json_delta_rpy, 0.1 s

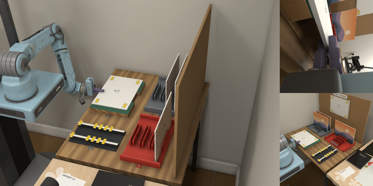R 359 287 28, 100 0 0, 0 0 100, 4. Base. Camera 1089 -1114 1181, -27 75 -60, 95 31 -4

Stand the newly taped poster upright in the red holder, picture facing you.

{"arm": {"position": {"x": -0.1, "y": -0.4, "z": 2.2}, "grip": 0.00}}
